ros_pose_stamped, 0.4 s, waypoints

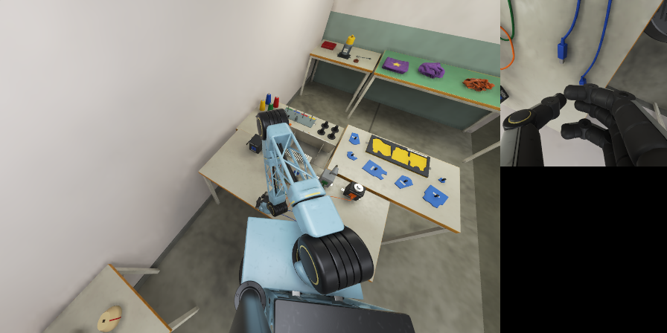R 425 169 72, 38 31 -87, -91 27 -31, 14, tips 0 -43 176, 30 -18 147, 0 -5 165, -30 -22 139. Base. Camera 9 210 1211, 53 5 -85, 9 -100 0
pose: {position: {x: 0.4253, y: 0.1694, z: 0.0716}, orientation: {x: -0.606, y: 0.754, z: -0.001, w: 0.254}}
gripper: {position: 0.0144}
thumb: {thumb_x: 0.0000, thumb_y: -0.0432, thumb_z: 0.1760}
index: {index_x: 0.0303, index_y: -0.0183, index_z: 0.1474}
middle: {middle_x: 0.0000, middle_y: -0.0055, middle_z: 0.1654}
ring: {ring_x: -0.0303, ring_y: -0.0222, ring_z: 0.1388}
base: {forward: 0.0000, left: 0.0000, turn_left: 0.000}

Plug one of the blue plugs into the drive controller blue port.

pose: {position: {x: 0.4270, y: 0.1709, z: 0.0088}, orientation: {x: -0.606, y: 0.754, z: -0.002, w: 0.254}}
gripper: {position: 0.0141}
thumb: {thumb_x: 0.0000, thumb_y: -0.0432, thumb_z: 0.1761}
index: {index_x: 0.0303, index_y: -0.0180, index_z: 0.1476}
middle: {middle_x: 0.0000, middle_y: -0.0058, middle_z: 0.1652}
ring: {ring_x: -0.0303, ring_y: -0.0225, ring_z: 0.1389}
base: {forward: -0.0001, left: 0.0000, turn_left: 0.000}
